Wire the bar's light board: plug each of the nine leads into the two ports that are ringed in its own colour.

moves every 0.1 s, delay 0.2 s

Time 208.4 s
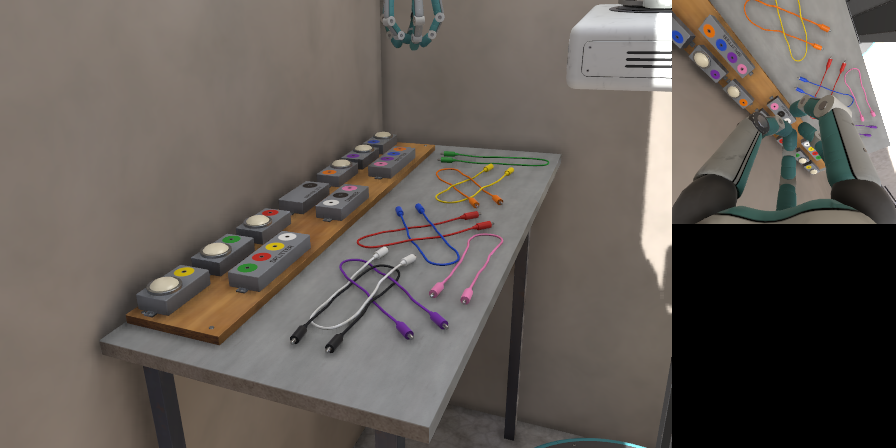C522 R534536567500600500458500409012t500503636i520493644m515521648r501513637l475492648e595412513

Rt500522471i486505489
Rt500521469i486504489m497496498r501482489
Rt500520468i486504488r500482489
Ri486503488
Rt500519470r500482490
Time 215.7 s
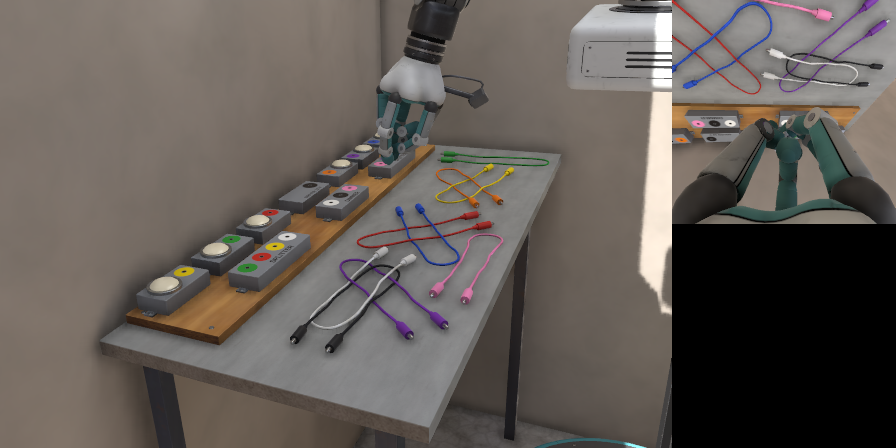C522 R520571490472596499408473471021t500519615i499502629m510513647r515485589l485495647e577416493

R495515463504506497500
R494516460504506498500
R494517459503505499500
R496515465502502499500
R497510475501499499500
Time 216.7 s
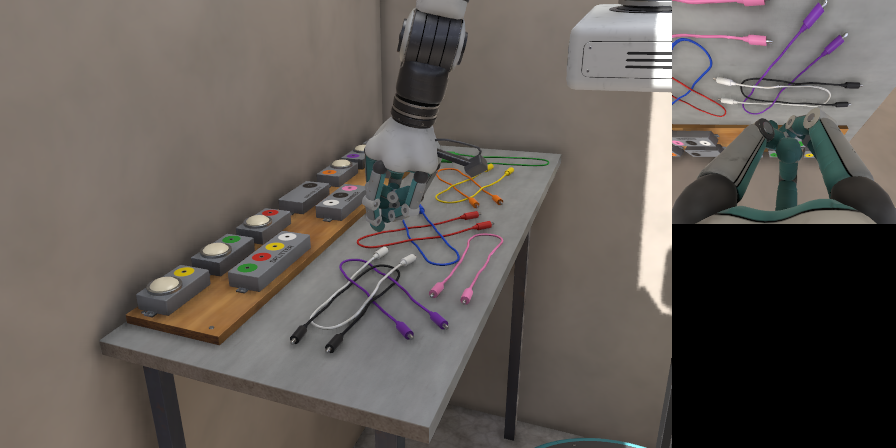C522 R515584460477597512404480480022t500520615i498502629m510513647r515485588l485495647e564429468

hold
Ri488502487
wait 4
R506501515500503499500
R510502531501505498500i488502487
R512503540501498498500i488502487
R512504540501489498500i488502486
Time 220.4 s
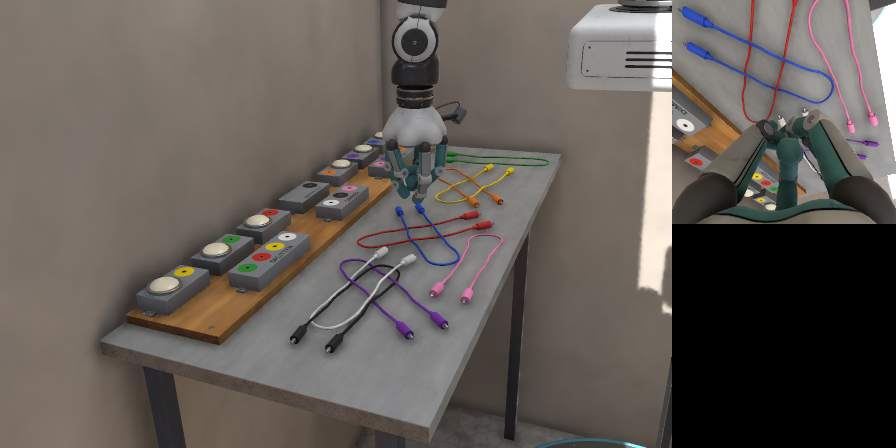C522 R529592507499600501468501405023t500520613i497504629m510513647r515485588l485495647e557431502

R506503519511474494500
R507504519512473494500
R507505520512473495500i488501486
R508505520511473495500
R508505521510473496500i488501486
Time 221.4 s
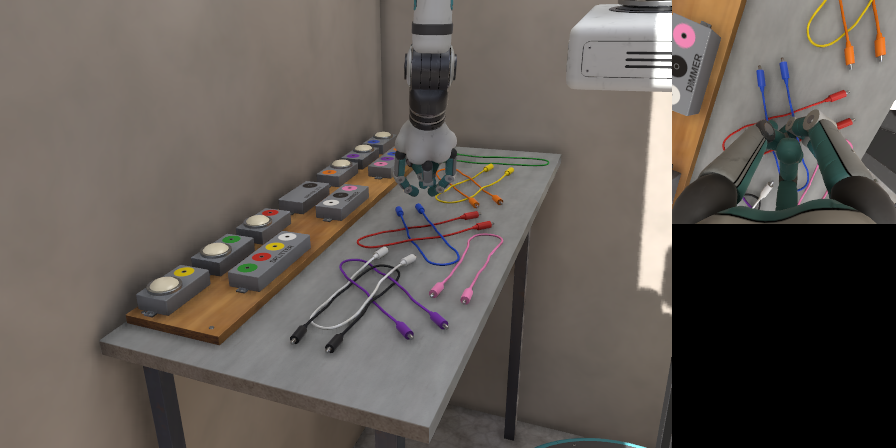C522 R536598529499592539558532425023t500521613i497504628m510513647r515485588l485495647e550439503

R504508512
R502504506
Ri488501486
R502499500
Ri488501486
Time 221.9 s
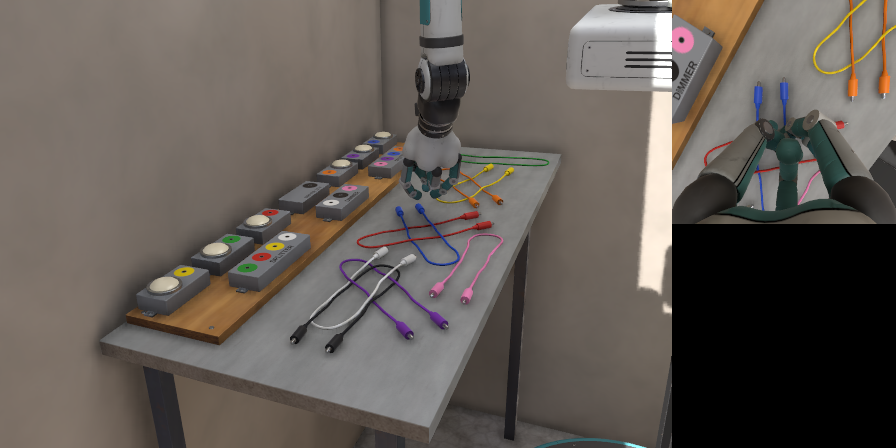C522 R538602536495591542567534434023t500520613i496504628m510513647r515485587l485495647e548443509

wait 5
Ri488501486
hold
Ri488501486
hold
Ri488501486
hold
R501500503500499500500
R500502505500498500500
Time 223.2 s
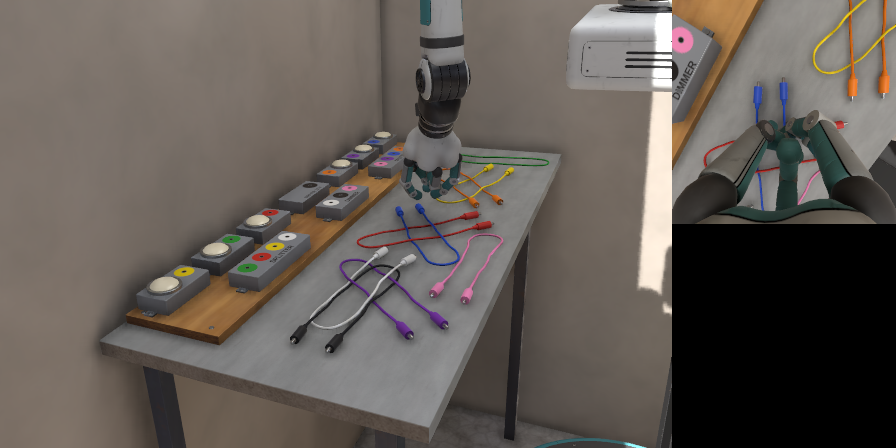C522 R538602536495591542567534434023t500521612i497504628m510513647r515485587l485495647e548443509

R500506511500497500500
R500509516500497500500i488501486
R499511519
R498512519i488501486
R499514515500501500500
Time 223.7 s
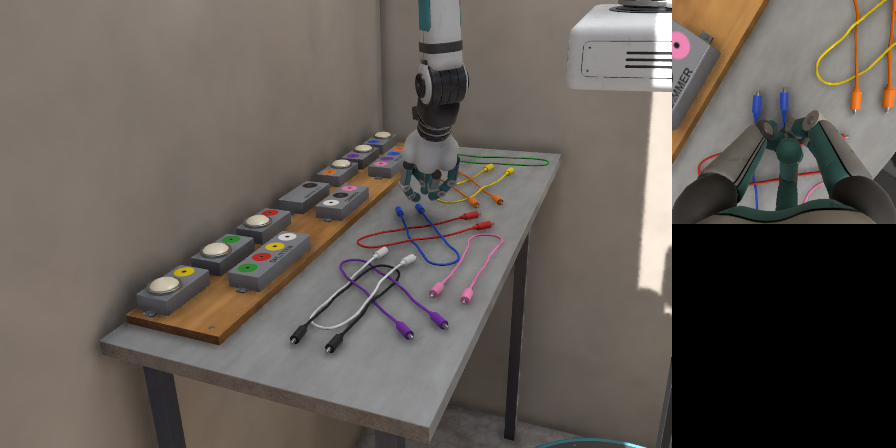C522 R538605541494591542570534437023t500521613i496504628m510513647r515485587l485495647e547446513

R500514512500502500500
R501512507i488501486
R501510502500501501500
R501508500
R501507500
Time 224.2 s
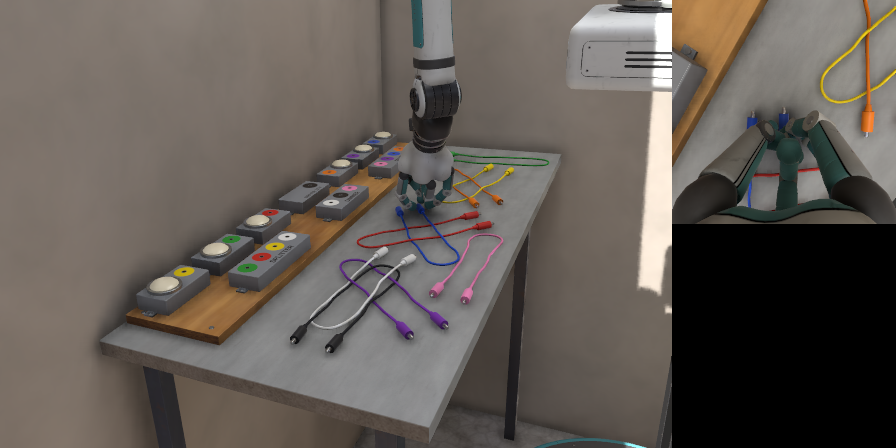C522 R537612547495591542568534435023t500521612i496504628m510513647r515485587l485495647e545453520

Rm499502500
Rm498505501l496502501
Ri488501486m497508502l493503503
Rm496511504l490504504
Rt500502500i490500494m489497499l506507499
Rm487490491l515508490
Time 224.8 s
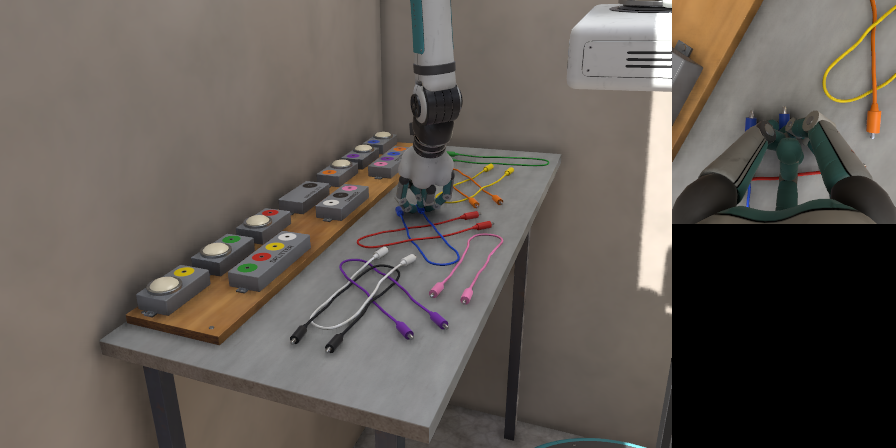C522 R537614547494591542568535435022t500521612i496504629m510511645r515485588l487494645e544455520

Rm489491491
Rt500503498m490494492l511508490
hold
Rt500503499m490495494l509508493
hold
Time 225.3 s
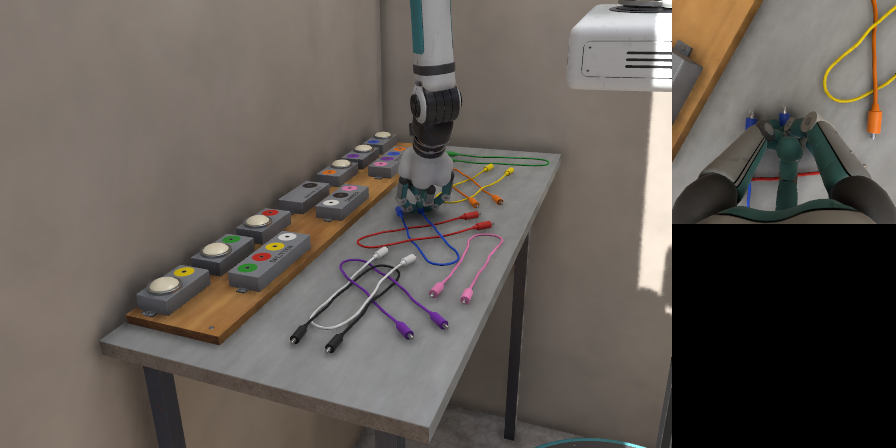C522 R537614547494591542568534435020t500520615i496504630m509509644r515485589l489495644e544455520

hold
hold
hold
R502500501
R503497501
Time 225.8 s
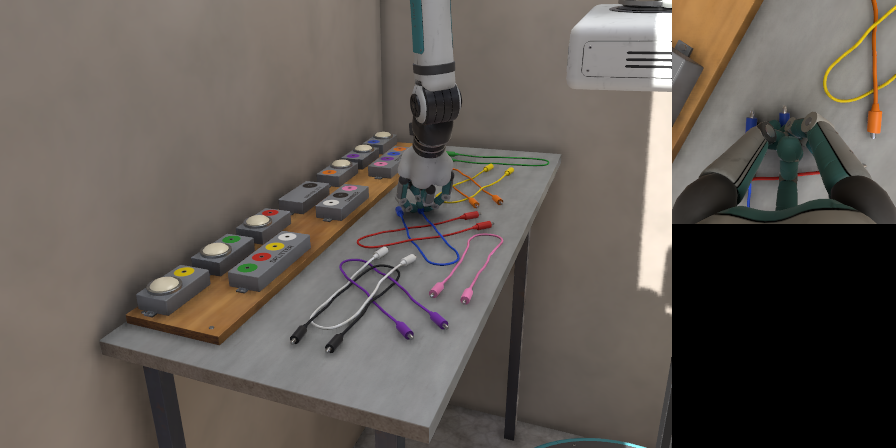C522 R537614547494591542568534435020t500521616i496504630m509509645r515485589l490495644e544455520

R510492499500500499500
R518487496500501498500
R523482489500502498500
R525479481500504498500
R523480473501509499500
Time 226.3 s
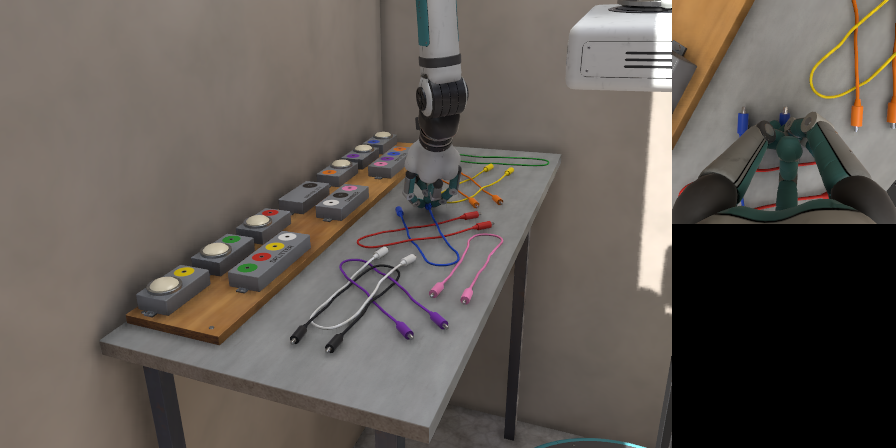C522 R541610546496591541568533434020t500520618i496504631m508510645r515485589l489496644e545452520

R518483469502513500500
R513485465503516501500
R510487463503519502500
R506489462503522504500
R504491462503525505500
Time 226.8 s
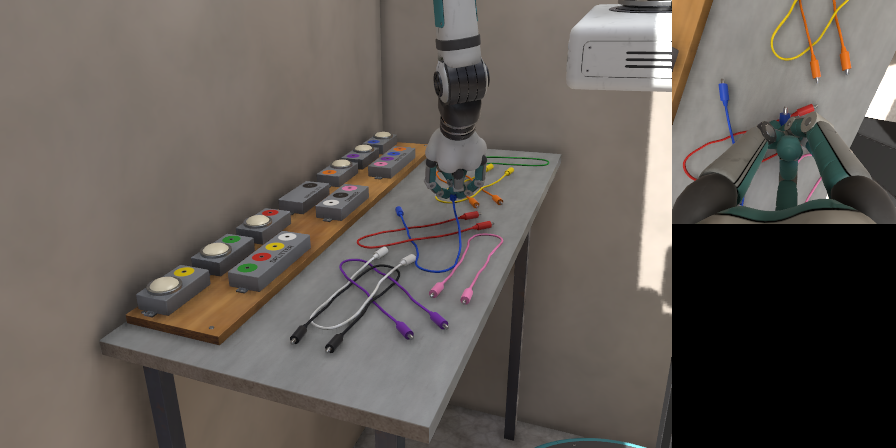C522 R551601530505589544553535423020t500520617i496504632m507510645r515485590l489496644e547443505

R501493461503527507500
R500494461502530508500
R498495463500532508500
R497496465499533508500
R495497467498533508500
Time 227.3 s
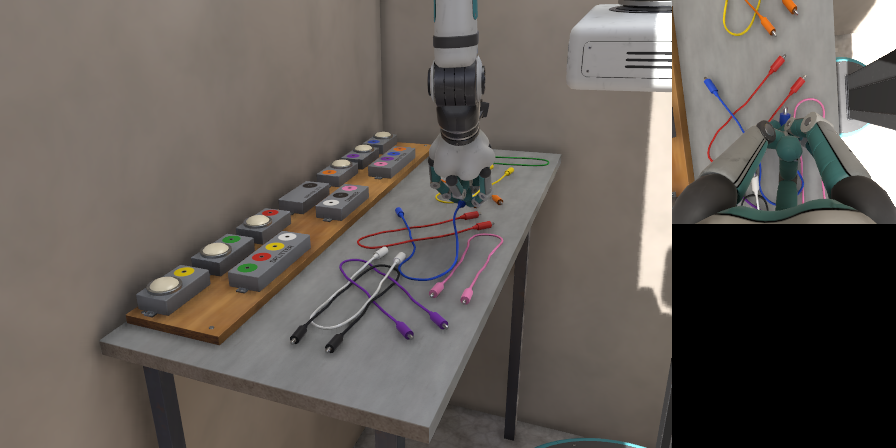C522 R552596509516588544506544410020t500520618i496504632m507510645r515485589l489496644e549440484

R494497469498533508500
R494498470497534507500
R493498471497534506500
R492499472496534505500
R492499472496534504500
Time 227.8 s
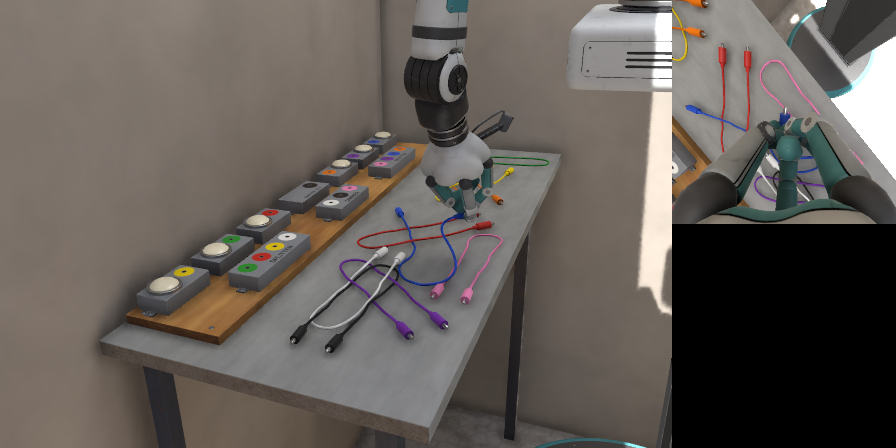C522 R549595491526592529448538424020t500520617i496504632m507510645r515485590l489496644e552438478

R491500472495534504500
R490500472495534503500
R490501472495534502500
R489502472495534501500
R488503472495534500500
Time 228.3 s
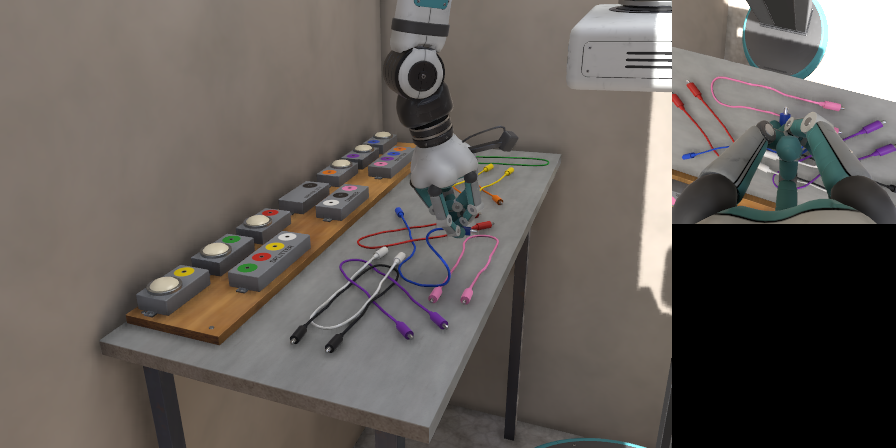C522 R544595475530595505411530467020t500520618i496504632m507511645r515485589l489496644e552437478

R486503471494534499500
R484504470494534499500
R482506470494534499500
R481507470495532498500
R479508471495529498500
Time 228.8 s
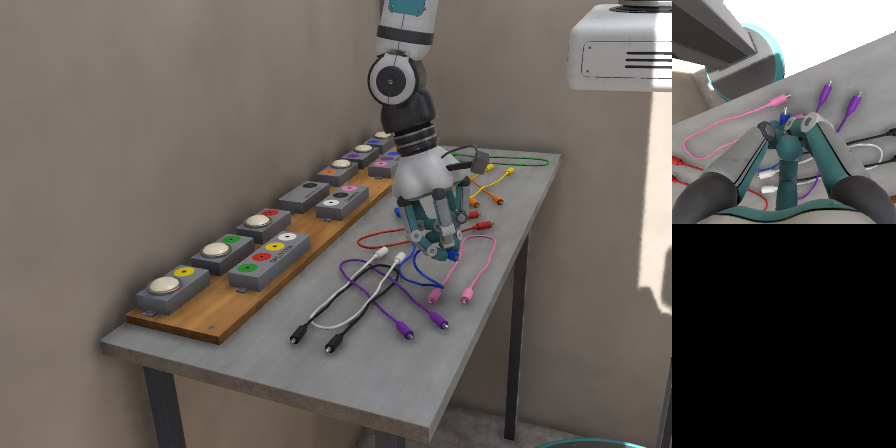C522 R536597458526594479407530522020t500520617i496504632m507511645r515485590l489496644e550440478

R477510472495524499500
R475512475495520500500
R472514478496514501500
R471516482497509502500
R469518488498505504500
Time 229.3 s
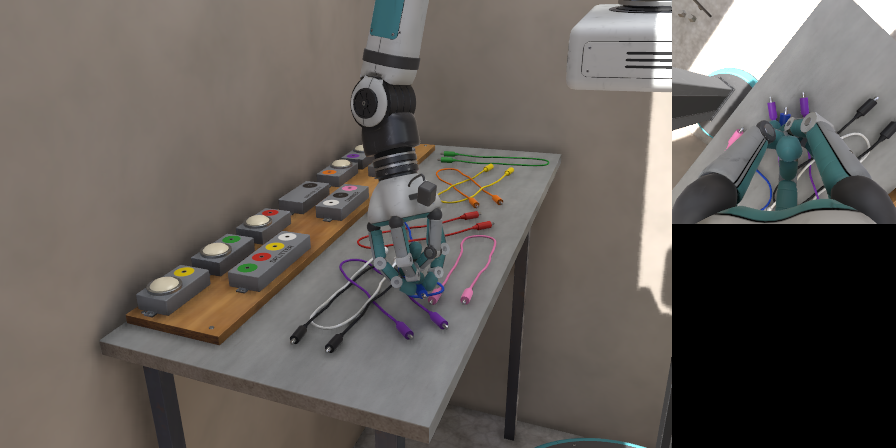C522 R523603442514591462427536558020t500520618i496504632m507511645r515485589l489496644e545448474

R470519494498502504500
R481515498
R494509500
R501504501t500503495m492492493
R502502501m491492493
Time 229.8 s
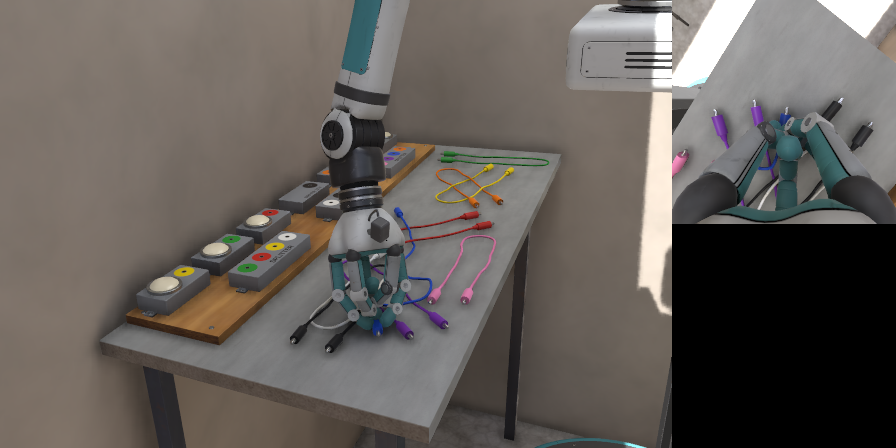C522 R509612437509591458429535561020t500520617i496504632m506511645r515485590l489496644e540459472

R501501501500500501500t500503496
Rm490492493
Rt500503497
Rt500503497
Rt500506490m503504499l494498499
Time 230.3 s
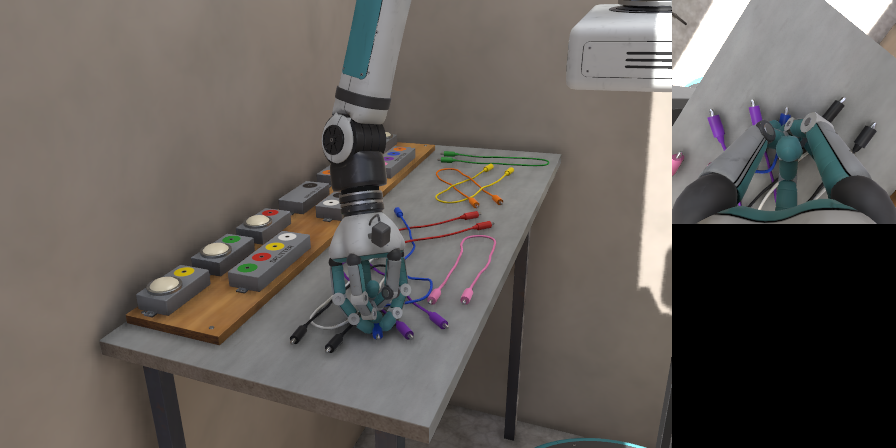C522 R509613437508591459429534561020t500520617i496504632m505511644r515484589l489496644e539461472

Rt500507486i488501487m505507500l492498500
Rl492498500
Ri488501487m504505500l493498500
Rt500506489m501500501l499500502
Rm500497502l503501502
Rt500506490l508503500
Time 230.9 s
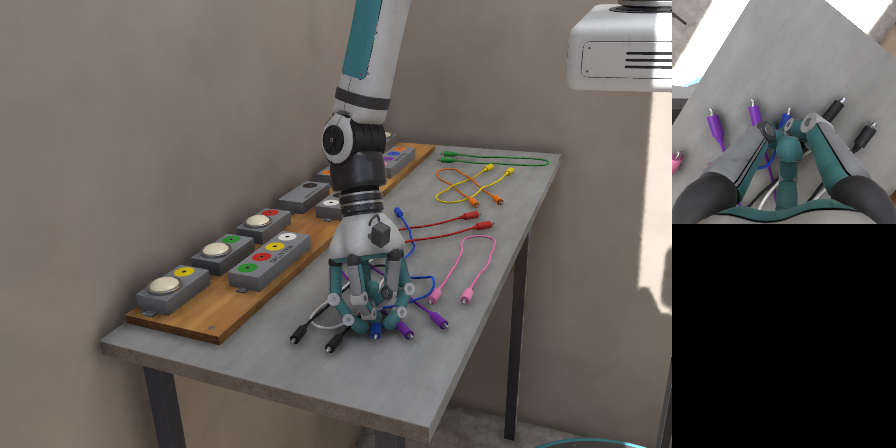C522 R509613437508591459429534561025t500521613i495504631m510517644r515485589l481493643e539461472

Ri489501488l508503500
Ri489501487m498498500l503501500
Rm498498500l499500501
Rm497498499l497499500
Ri489500487l497499500
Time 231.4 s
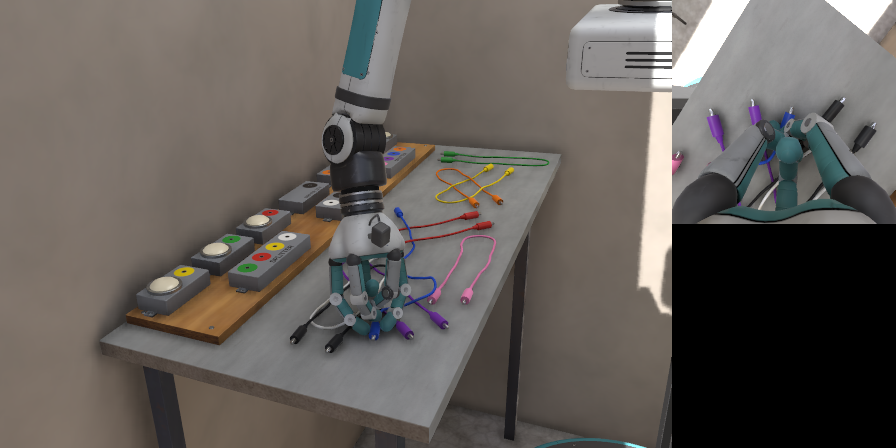C522 R509613437508591459429534561024t500520613i495505630m510514646r515484587l488496645e539461472

Rm499500499
Ri488500487m501501500
Rt500506490
Rt500506491
Rm501500501l500500501
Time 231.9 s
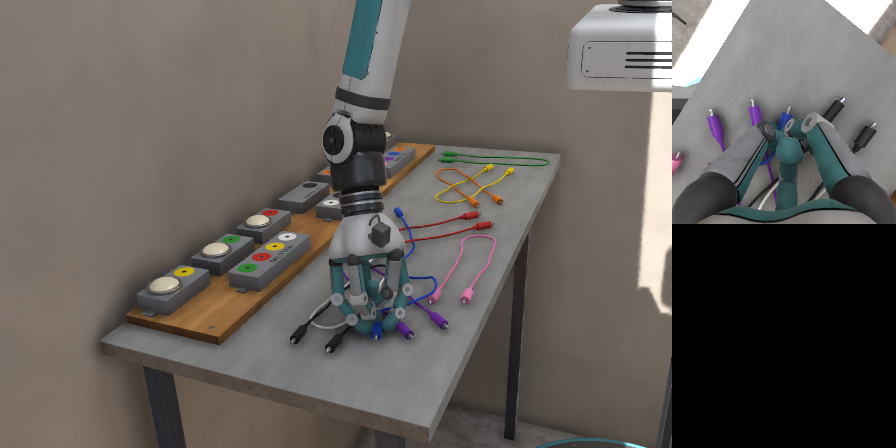C522 R509613437508591459429534561022t500521612i495505630m508513645r515485588l484495645e539461472

hold
R503497502
R507488510500498500500m501500502
R511480521500494500500m501500501
R518477535500485501500
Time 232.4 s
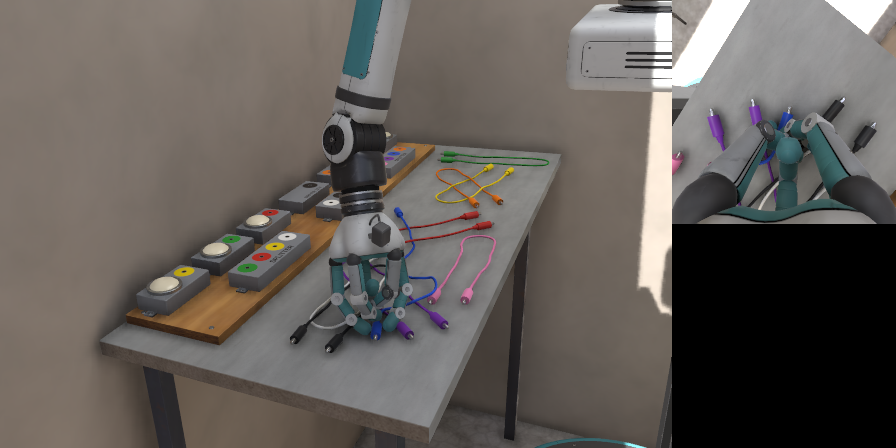C522 R509613437508591459429534561023t500521613i495505629m509513646r515484587l484494646e539460473

R524480544500476501500
R525484548499470500500i489500487m500500499
R525487547500468499500
R524489545500468498500i489500487
R524491544500468498500
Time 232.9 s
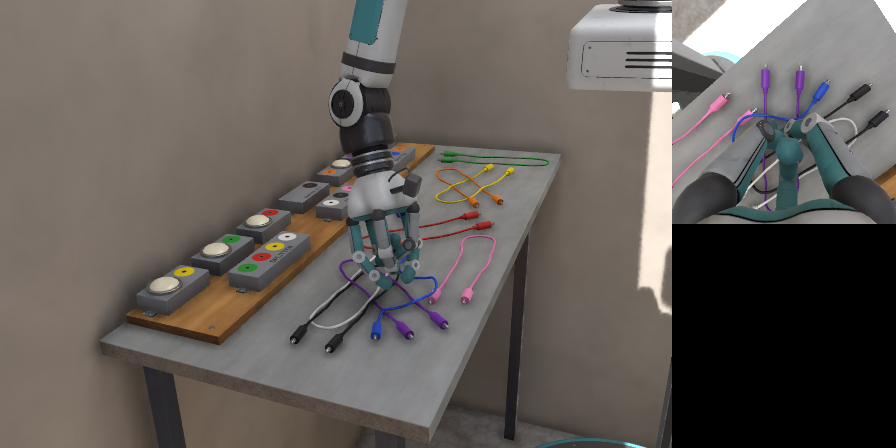C522 R519603455519591462413533536023t500521612i495505629m510513647r515484587l484495646e542451484

R523493543501468497500
R522494542501467496500
R521495541501467495500t500506491
R521496540501468494500
R521497540501469492500
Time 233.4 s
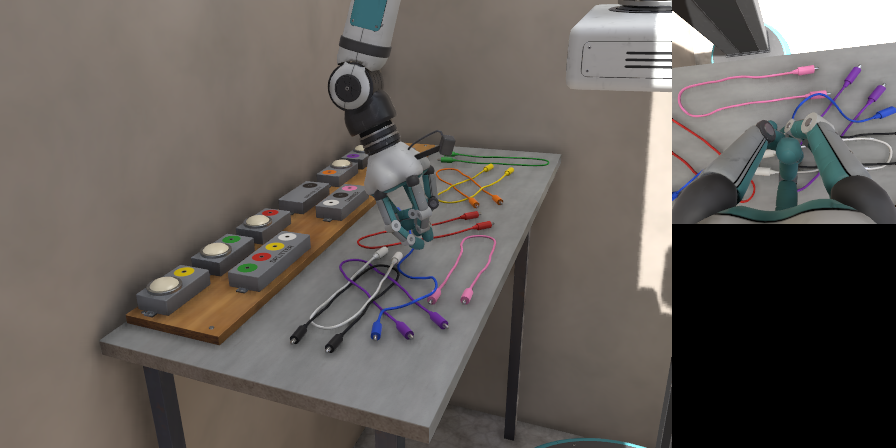C522 R531599479540589479409537482023t500521613i495505629m510513646r515484587l484494646e543448492

R522498540501469491500i489500487
R522500541502469489500
R523501541502470488500i489500487
R522504540501476488500
R520506537500483489500i488500487
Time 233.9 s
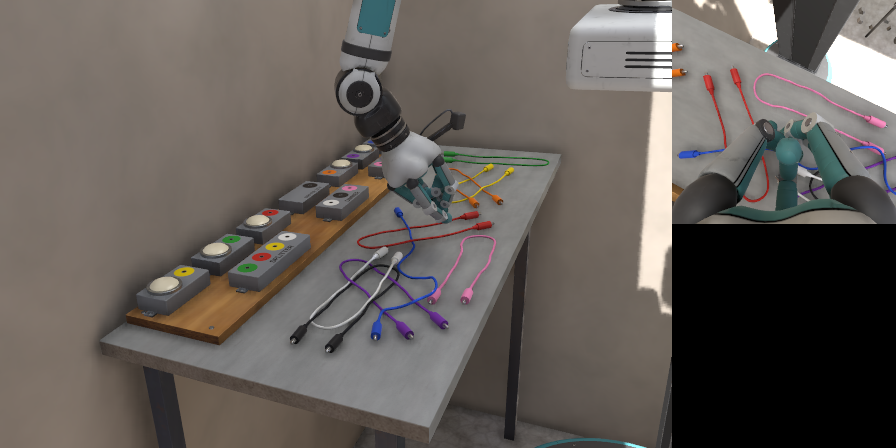C522 R543597501557582507438548438023t500521613i494505628m510513646r515484587l484495646e542450495

R515510529500492493500t500506491
R510511519501498496500
R506507510501501498500t500506491
hold
Rt500506491
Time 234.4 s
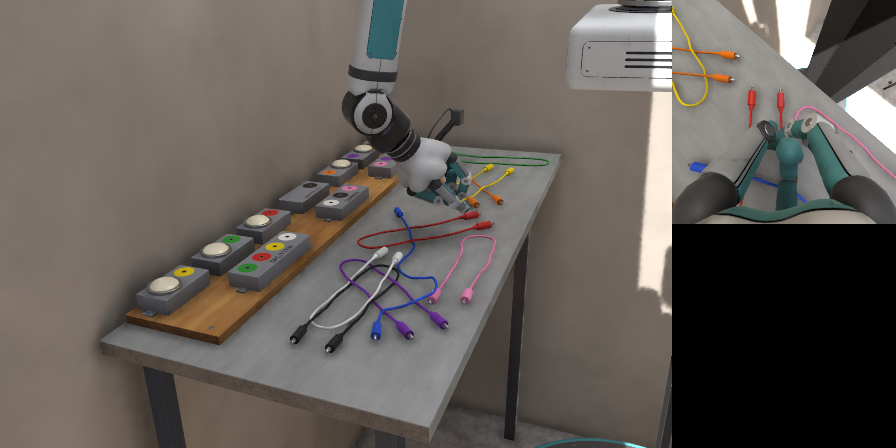C522 R552601518565572522464556425024t500521613i495505629m510513646r515484587l484495646e538457501

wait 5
Ri489500487
Rt500506491i489500487
hold
Rt500506491
R502500501500499501500
R504502501
